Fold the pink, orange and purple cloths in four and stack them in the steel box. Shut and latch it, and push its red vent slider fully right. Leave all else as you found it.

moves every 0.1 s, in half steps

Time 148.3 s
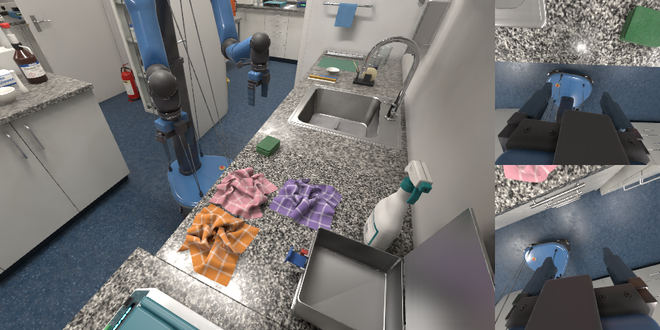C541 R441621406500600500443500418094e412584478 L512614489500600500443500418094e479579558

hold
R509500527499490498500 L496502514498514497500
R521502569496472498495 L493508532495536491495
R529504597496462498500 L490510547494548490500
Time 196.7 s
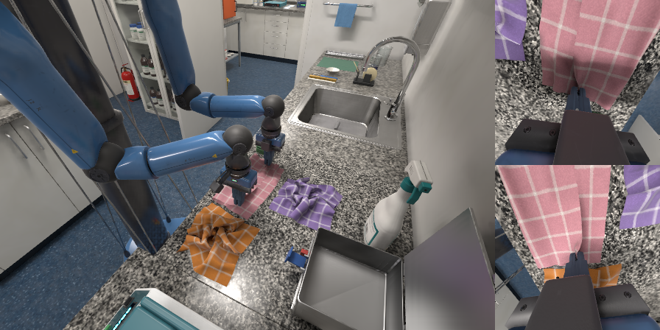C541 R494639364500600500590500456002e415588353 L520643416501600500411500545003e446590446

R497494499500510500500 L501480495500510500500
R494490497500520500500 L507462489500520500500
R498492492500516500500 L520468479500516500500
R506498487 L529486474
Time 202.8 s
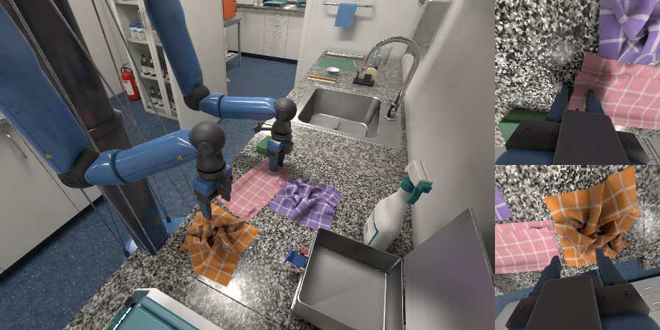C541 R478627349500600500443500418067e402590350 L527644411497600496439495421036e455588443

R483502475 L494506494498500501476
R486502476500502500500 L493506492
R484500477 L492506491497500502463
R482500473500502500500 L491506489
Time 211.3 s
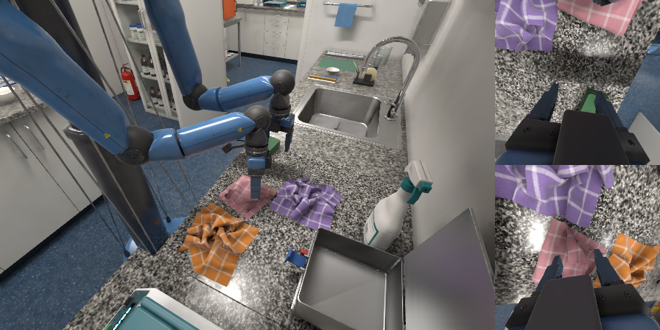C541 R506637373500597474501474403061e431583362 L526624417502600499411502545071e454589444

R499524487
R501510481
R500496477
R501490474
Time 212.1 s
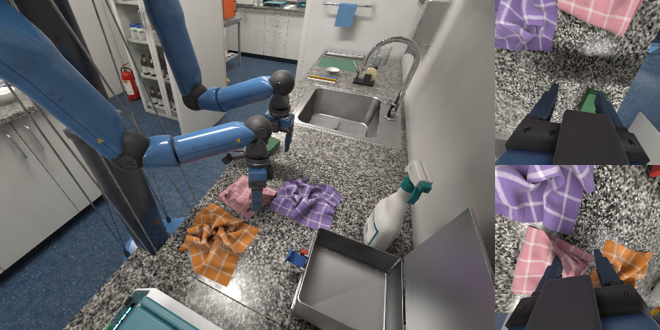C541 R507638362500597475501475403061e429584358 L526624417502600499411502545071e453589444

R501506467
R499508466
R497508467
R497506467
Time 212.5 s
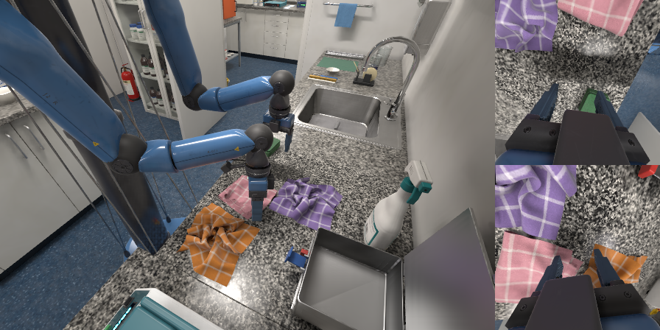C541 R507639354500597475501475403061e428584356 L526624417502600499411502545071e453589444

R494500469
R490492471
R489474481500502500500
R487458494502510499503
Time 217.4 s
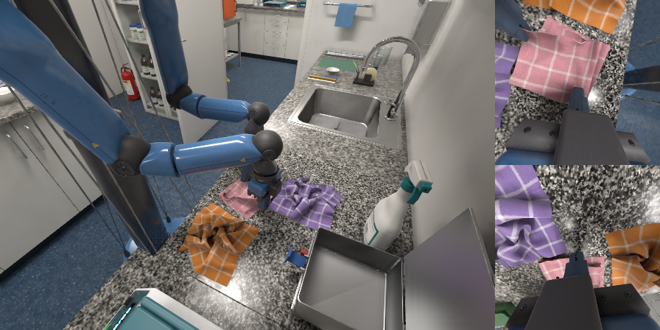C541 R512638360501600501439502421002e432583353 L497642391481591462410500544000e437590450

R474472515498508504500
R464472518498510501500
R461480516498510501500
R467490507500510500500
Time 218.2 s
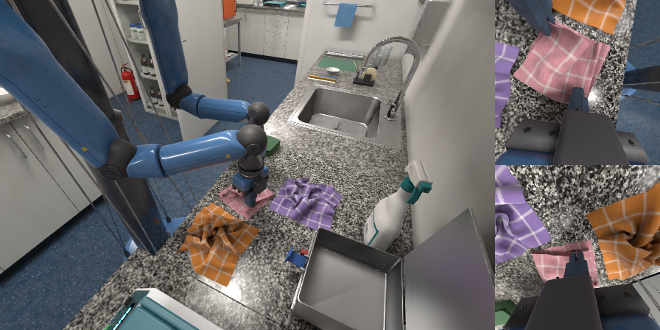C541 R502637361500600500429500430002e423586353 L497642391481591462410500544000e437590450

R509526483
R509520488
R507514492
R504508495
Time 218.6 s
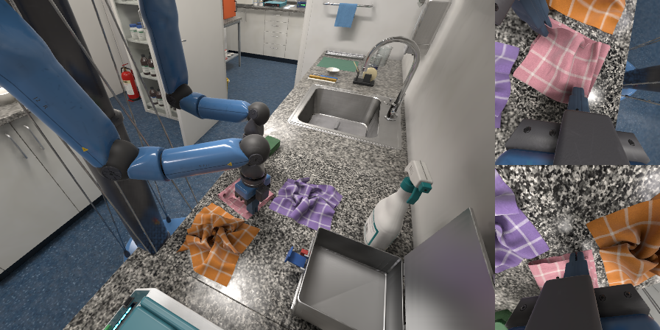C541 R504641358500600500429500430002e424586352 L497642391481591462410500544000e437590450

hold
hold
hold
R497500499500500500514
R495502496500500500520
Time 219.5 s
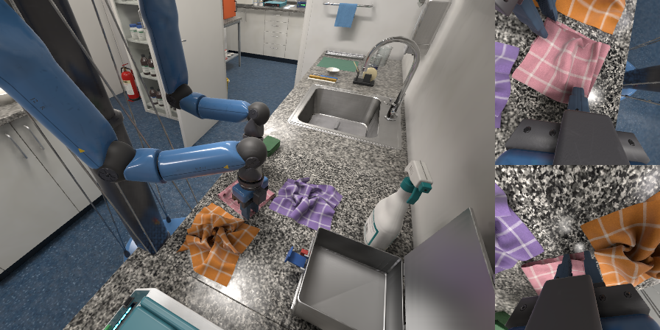C541 R502642356500600500429500430026e422587352 L497642391481591462410500544000e437590450

R484498484 L501500502
R483492482500500500511 L503494505
R487474489 L506480515502500499500
R491460496500500500511 L512464525503500498520
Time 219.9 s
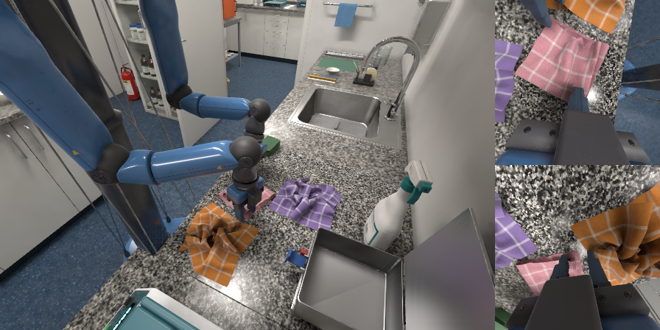C541 R499638353500600500429500430044e419588351 L498639393481591463410500545000e437590450

R487458510500496500500 L520456535515500494500
R483464522498494501512 L527452542527500487540
R478470529498492501500 L530452547537500481540
R475474533500490500505 L532456546541500479540
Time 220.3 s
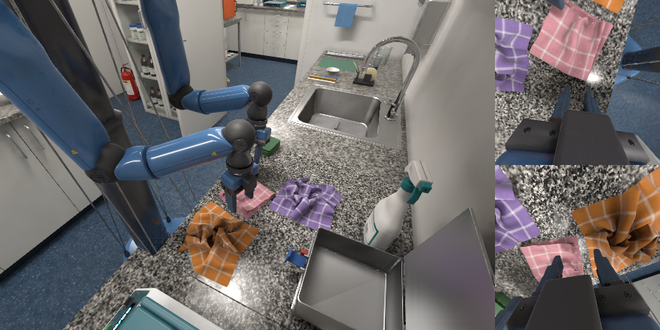C541 R494630358500600500432500426066e417588352 L504629403492598483410501544035e439590449

R479482528501492502500 L527464538535500480533
R484488521501494502500 L518476527524500481500
R493492511 L511488515512500488500
L503496505
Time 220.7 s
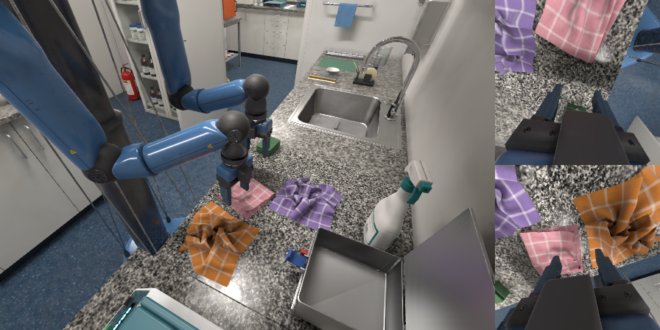C541 R492628362500600500435500424066e415588352 L508624408503600498411504545060e441590448

hold
hold
R500500500
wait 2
L499502498
hold
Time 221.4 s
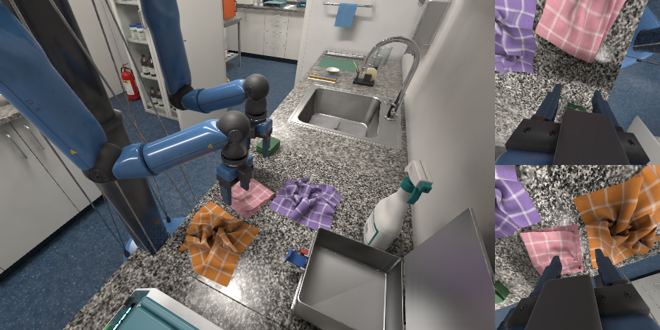C541 R492628362500600500435500424066e415588352 L508624407503600498411504545060e441590448

L500500500
hold
hold
R504516502502502496490
R507534505508502493479
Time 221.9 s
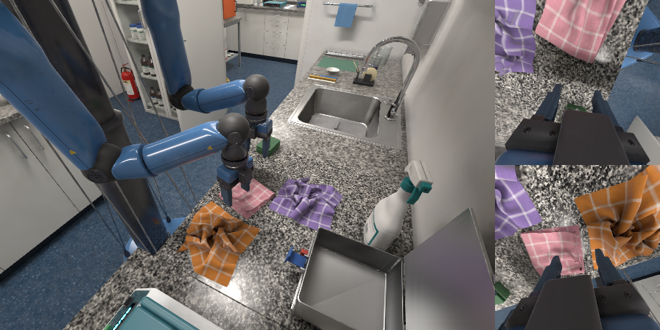C541 R492630362501600502435502424066e414589352 L508624407503600498411504545060e441590448

R508540507508502493500
R507538505506502494500
R505540504504502495500
R503538501
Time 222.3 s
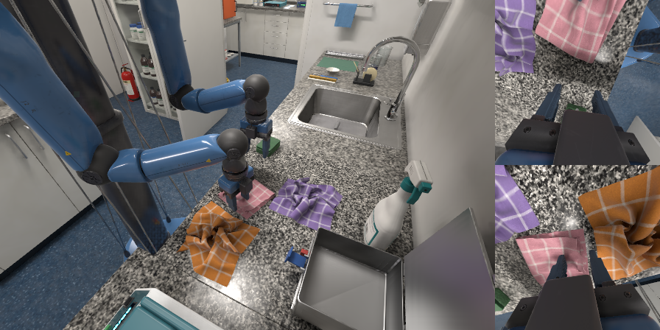C541 R494639363505600506434508425045e412589352 L508624407503600498411504545060e441590448

R501534502502500499500
R500526500502500499494
R501516502
R502506503502500499483
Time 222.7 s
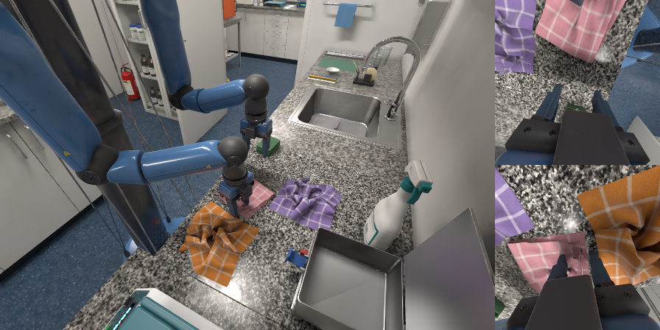C541 R494644363505600506434508426035e412589352 L508624407503600498411504545060e441590448

R506508506503500498500
R508506507505500497490
R509506508504498495490
R507506508502500499490
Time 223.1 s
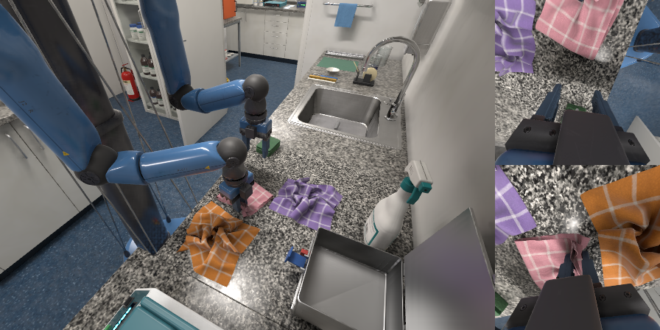C541 R495644364507599508434511426020e411589352 L507624407503600498411504545060e441590448

R508506509502500499490
R508506509502500499490
R508506509
R506506506500500500493
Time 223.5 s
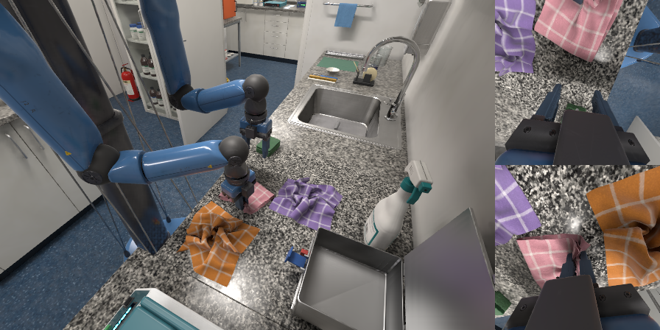C541 R496643366508599509434512426013e412589352 L508624407503600498411504545060e441590448

R502506503500498500494
R500506500500498500494
R500506500500500500494
R501504502501500502495
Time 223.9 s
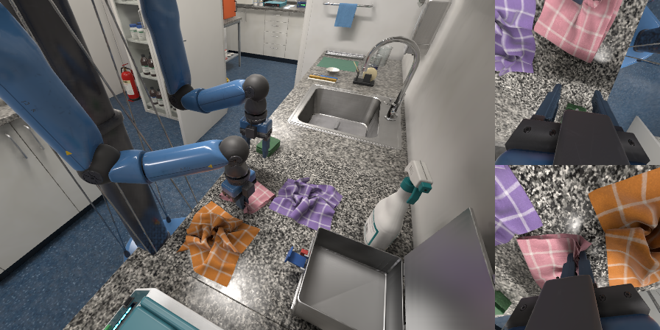C541 R496643366508599509434512426010e412589352 L508624407503600498411504545060e441590448

R504492507498500504495
R510476513494500506500
R519454521492500507500
R522440526491500508500
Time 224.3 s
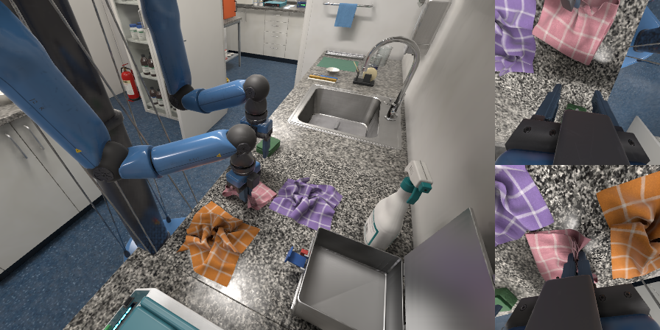C541 R499636369504600505434506425008e417588353 L508624407503600498411504545060e441590448

R518446522491500508500
R514462515492500507500
R507480508
hold
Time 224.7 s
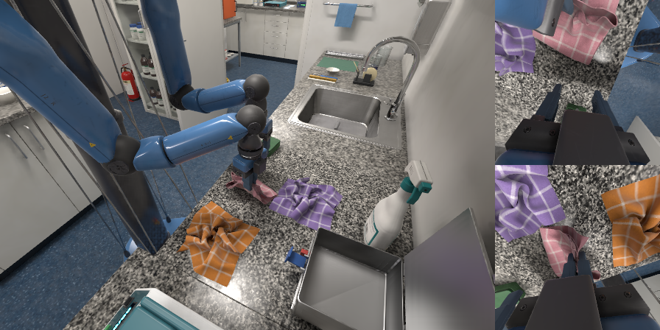C541 R502629372500600500434500425008e425586356 L508624408503600498411504545060e441590448

hold
hold
hold
hold
R513456499495498491500
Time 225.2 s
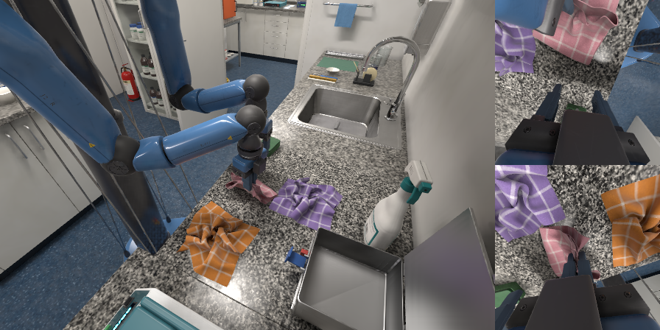C541 R502629372500600500434500425008e425586356 L508624407503600498411504545060e441590448

R529414495490494483500
R539406480489490481500
R543414463489488481500
R547422450489486481500
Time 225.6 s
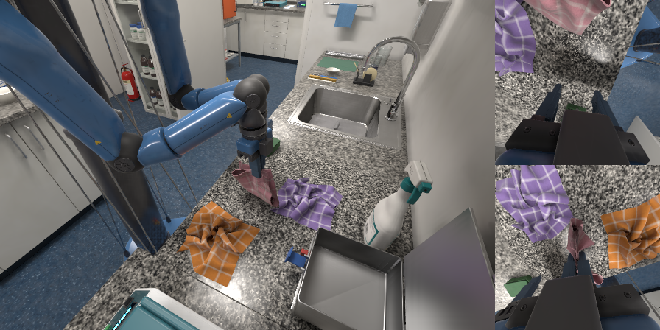C541 R509611368514599493439503421008e429584357 L508624408503600498411504545060e441590448

R551426440487484482500
R552428438486484485500
R551434436488486488500
R555452431494488497500
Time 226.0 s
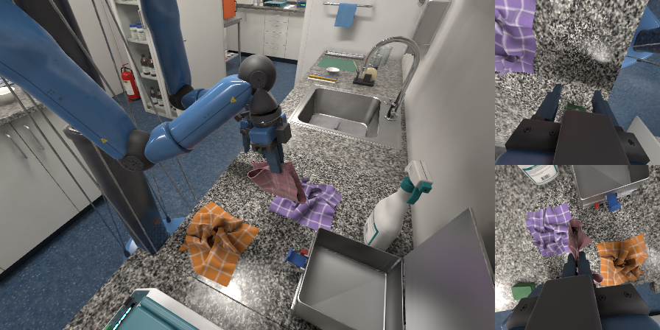C541 R521595354526596487449502414008e437580355 L508624407503600498411504545060e441590448

R562472424500488507500
R568488421504490514500
R567496420507490519500
R558500429511492523500
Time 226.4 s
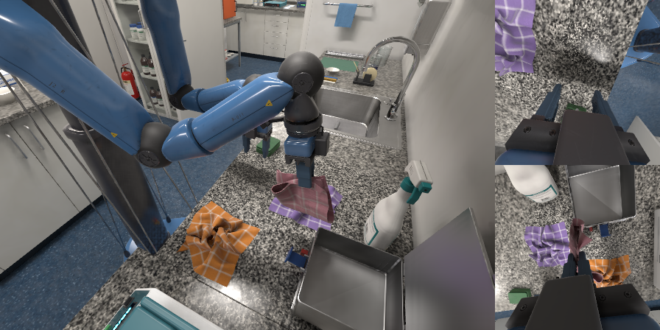C541 R535591337517598491457499410008e454570347 L508624408503600498411504545060e441590448

R550500439513494527500
R546498443513494527500
R552496435507492517500
R562498424502490503500
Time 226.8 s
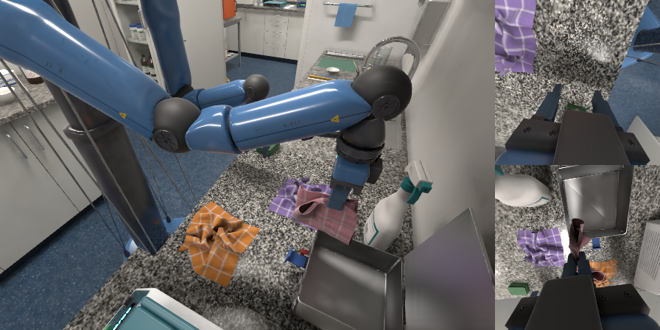C541 R546591323499600500462500408008e470551337 L508624407503600498411504545060e441590448

R564504423496492493500
R560510433492492486500
R548534463493494483500
R533558497493498483500
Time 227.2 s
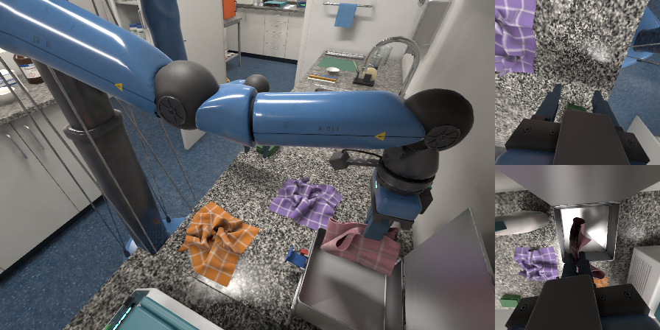C541 R559595309506600497467499406008e477535330 L508624407503600498411504545060e441590448

R522574517490500483500
R517580525490500483500
R508578518493500483500
R500570500495500487500
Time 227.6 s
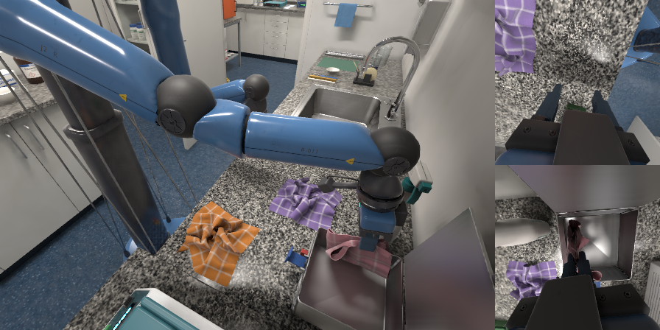C541 R562611312518598491467497406008e474544334 L508624408503600498411504545060e441590448

R490560476497500490500
R483550454496500493500
R476548447496500493500
R477548449496500493500
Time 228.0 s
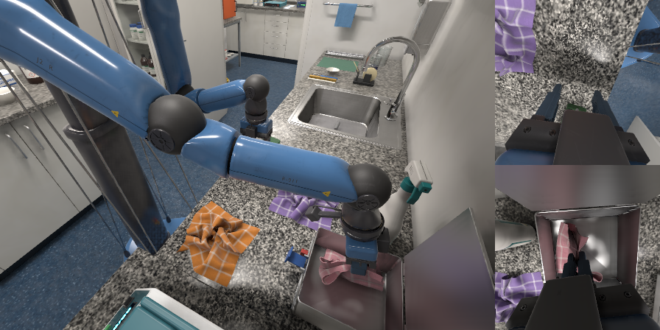C541 R559623304524596488467496406008e469550331 L508624407503600498411504545060e441590448

R479548452496500493500
R482546457497500490500
R483542463497500490500
R485536470495500491511
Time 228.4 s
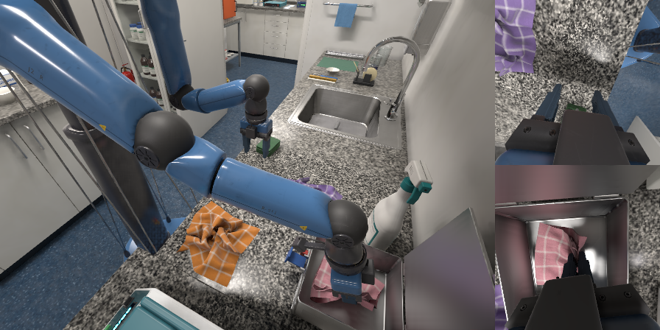C541 R555634294530594485466496406008e465555327 L508624407503600498411504545060e441590448

R490524478
R493512488498500497522
R498502492498500497500
R497500495499500498514
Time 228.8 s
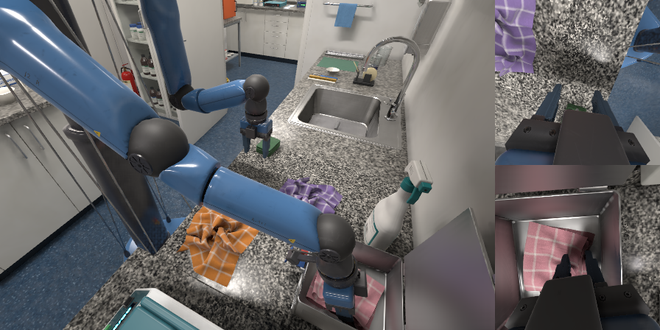C541 R553637291533593483466495406030e462557326 L508624407503600498411504545060e441590448

R495494491501500502500
R493490488503500505503
R494472490503500510500
R497452495506500515503
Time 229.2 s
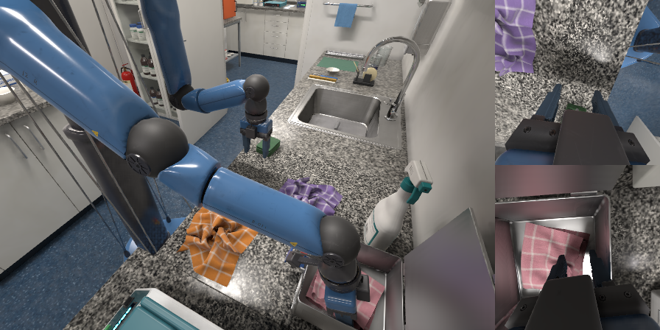C541 R552634289530594485467495406044e463556325 L508624407503600498411504545060e441590448

R499428503509500516500
R501416509509500516503
R500424512507500517500
R500440512507500517500
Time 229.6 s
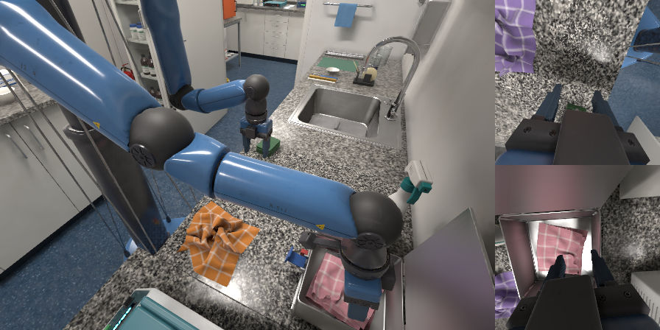C541 R552618290518598491467497406050e467549323 L508624407503600498411504545060e441590448

R500468507
R499490503502500503500
hold
hold
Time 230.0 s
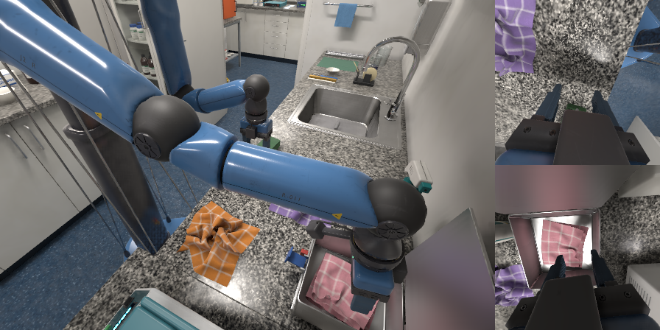C541 R552614291514599493467498406050e470545323 L508624407503600498411504545060e441590448

R475504508498488501503 L488500488
R448506519499476503500 L480500477500502500500
R433508525499472503504 L475500473502504499500
R424506528498468504500 L470500469500506500500
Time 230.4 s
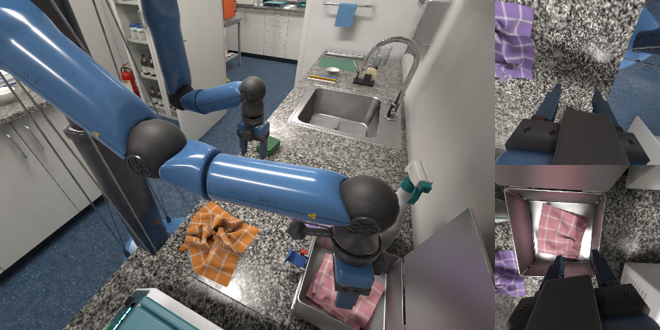C541 R543615294513599494481497402054e461559326 L504624403503600498411504546060e440590448

R412510535498464504500 L464500463500506500503
R408512537499462505500 L463500461500504500500
R407512535499460505504 L463500461500504500504
R407512535499460505500 L465500460501506502500
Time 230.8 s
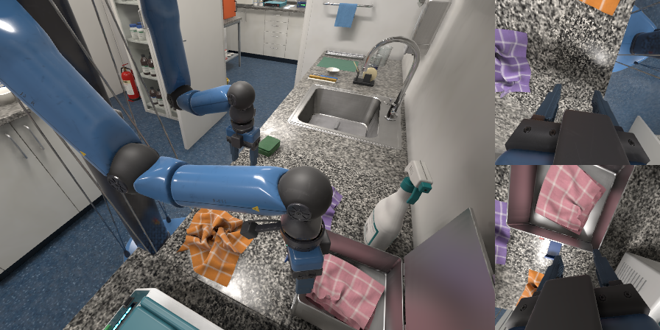C541 R524617302512599496509495401058e444575332 L497625395504600499413504549064e439590448

R407512535499460505500 L465502460499506503500
R407512535499460505500 L465502460498506501500
R407512535499460505504 L465500460
R407510535499460505500 L463500461500504500500
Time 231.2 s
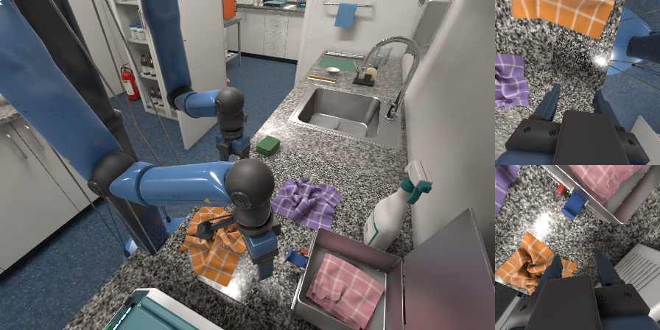C541 R504620309509600498539494408062e427584338 L489625386503600498415503553064e439590446

R407510535499460505500 L463500461500506500503
R407512535499462505500 L465500460498506501500
R407512535499462505505 L465500460498506501504
R409510534499460505500 L465500460500506500500
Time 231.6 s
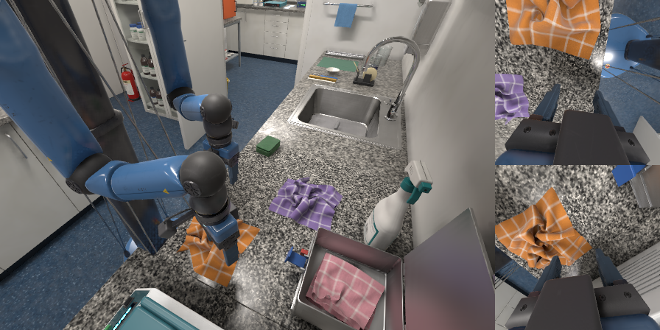C541 R483622317506600499564495424067e409589345 L481625377503600498418503557064e440590444

R409510534499460505500 L465500460500506500505
R409512534499462505500 L465500460
R413512534499464505503 L466500462499504503500
R428508528499470503500 L472500468501504502500
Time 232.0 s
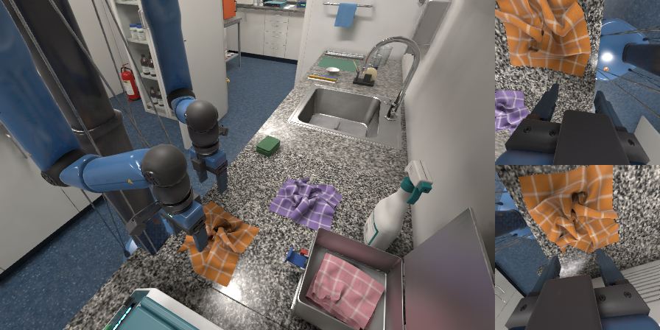C541 R463625325503600498584496446070e390590352 L473625368502600498420503559069e441590440

R449506520499478503500 L480500477500504500500
R474504511499488503500 L490502490
hold
hold
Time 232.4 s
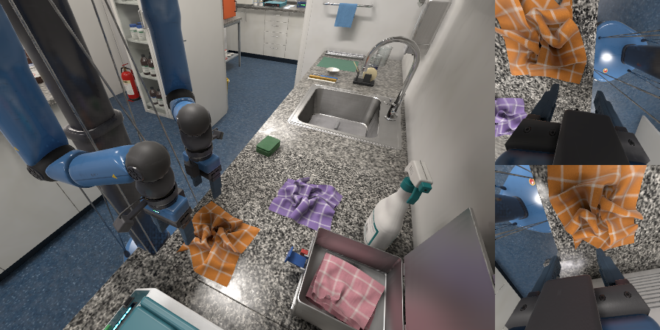C541 R456625328502600498590497456070e383589355 L470626365502600499421503561069e441589438

hold
hold
hold
L500498500
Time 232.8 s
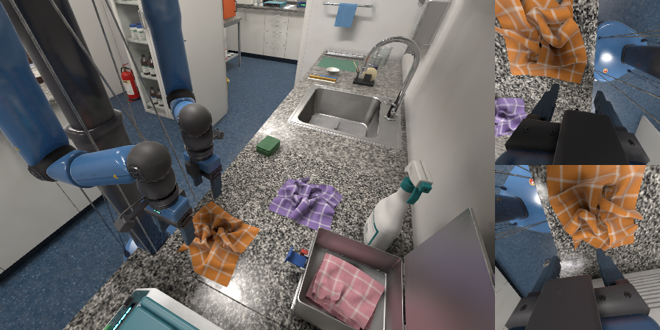C541 R457625328502600498589497455070e383589355 L470626365502600498421503561069e441589438

hold
hold
hold
R535502480501498502500 L539502475501496502500
R568504458 L578504450502494503500
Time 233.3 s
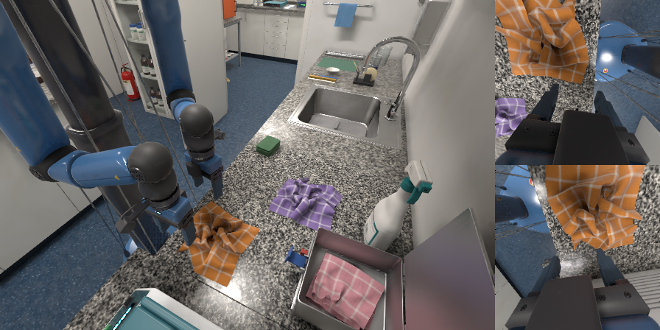C541 R459626326502600499590498456070e387590354 L473626364502600499420502560069e443589435

R583506447502498503500 L596506437502492503500
R583508447503498505500 L597508436502492503500
R582506450502496503500 L594506438502492503500
R577504453501496502500 L587504443501492502500
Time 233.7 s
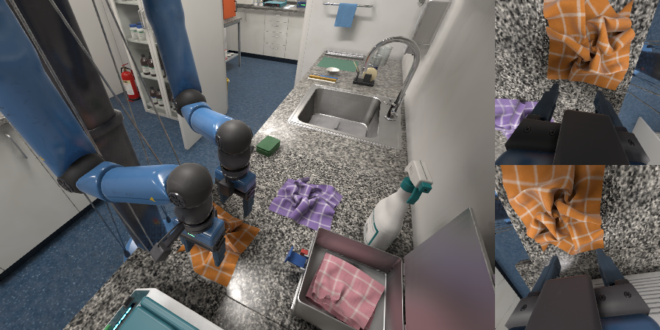C541 R478627315499600501591502458070e407590345 L494627350498600501417498555069e455582418

R559502463 L569502455500494500500
R540500474500500500500 L549500469500496500500
R521500488500500500500 L525500483
hold
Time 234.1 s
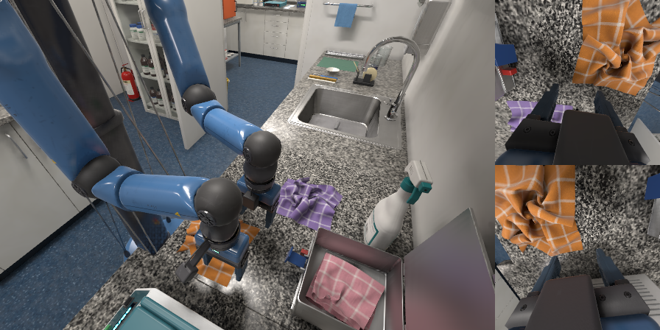C541 R487628308497600501591503458070e418587340 L506628342497600501415497552069e464575408

hold
R498498501
hold
hold
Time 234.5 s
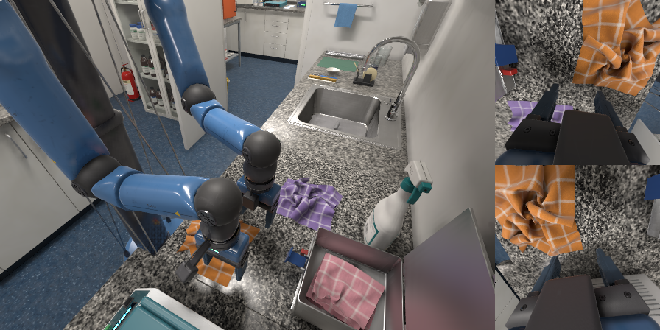C541 R487628309498600501591502458070e418587340 L506628342498600501415498552069e464576408

R500520500500500500477 L500520500500498500478
R500540500501500502460 L500538500501498502461
R500546500 L500546500501498502500
R500544500 L501546497
